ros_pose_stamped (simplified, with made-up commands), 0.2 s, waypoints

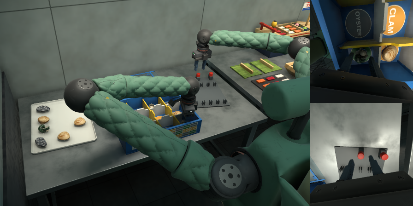R 882 -185 91, 0 0 -100, 0 -100 0, 44. L 516 118 53, 0 0 -100, 95 -31 0, 45. Base. Camera -316 689 929, 71 -34 -61, -41 -91 4
right_pose: {position: {x: 0.8821, y: -0.1849, z: 0.0911}, orientation: {x: 1.000, y: 0.001, z: 0.001, w: 0.000}}
right_gripper: {position: 0.0438}
left_pose: {position: {x: 0.5156, y: 0.1181, z: 0.0528}, orientation: {x: 0.809, y: 0.588, z: -0.002, w: 0.001}}
left_gripper: {position: 0.0454}
base: {forward: 0.0000, left: 0.0000, turn_left: 0.000}

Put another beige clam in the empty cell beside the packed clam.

right_pose: {position: {x: 0.8819, y: -0.1848, z: 0.0914}, orientation: {x: 1.000, y: 0.001, z: 0.000, w: 0.001}}
left_pose: {position: {x: 0.5157, y: 0.1176, z: 0.1083}, orientation: {x: 0.808, y: 0.589, z: -0.002, w: 0.001}}
